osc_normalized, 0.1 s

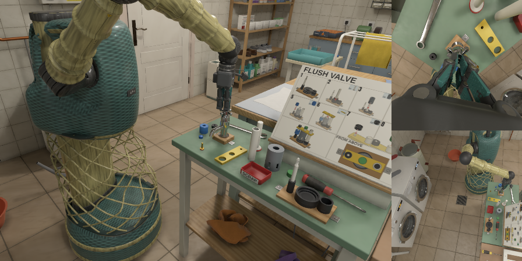R 604 69 162, 0 0 -100, 6 -100 1, 8. Camera 880 -894 587, -33 81 -48, 92 40 3

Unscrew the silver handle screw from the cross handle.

[0.006, -0.014, 0.000, 0.000, 0.004, 0.331, 0.90]
